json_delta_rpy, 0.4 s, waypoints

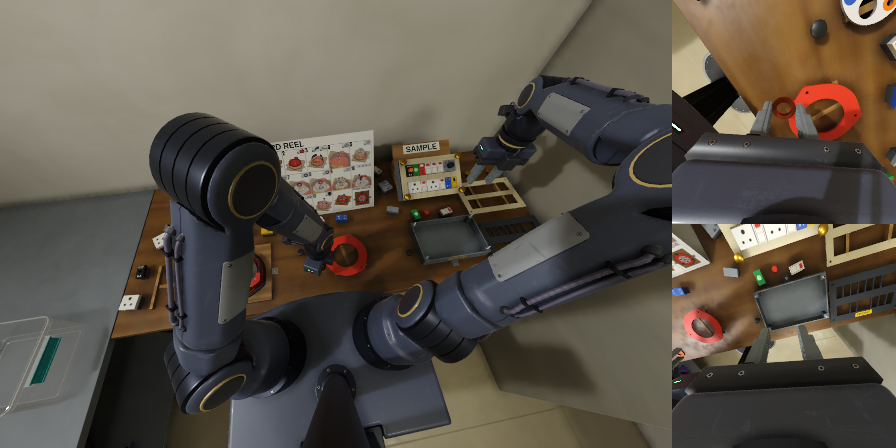R 381 -469 1117, 0 0 -100, -17 -98 0, 40. L 286 -5 900, 0 0 -100, 87 -50 0, 33. Base. Camera 38 -13 1587, 49 -8 -87, -16 -99 0

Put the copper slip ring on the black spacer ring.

{"right": {"position": {"x": -0.2, "y": -0.2, "z": 0.0}}, "left": {"position": {"x": 20.8, "y": 143.1, "z": 3.1}, "rotation": {"roll": 0.3, "pitch": 0.0, "yaw": 0.1}, "grip": 0.24}}
